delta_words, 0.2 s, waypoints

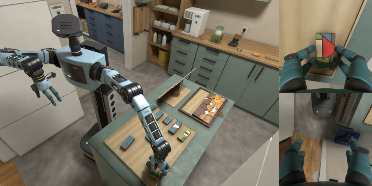R -512 617 648, 0 100 0, 89 0 -46, 112, tips 19 -66 131, 19 66 131, -19 66 131, -19 -66 131. L 117 898 371, 0 100 0, 87 0 -50, 52, tips 18 34 131, 19 -34 131, -19 -34 131, -19 34 131. Base. Camera 1787, 1 66 75, 100 -2 0

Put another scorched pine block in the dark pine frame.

R right 0 L down 1 close 7t500495500i500505500m500505500r500495500 B500500500
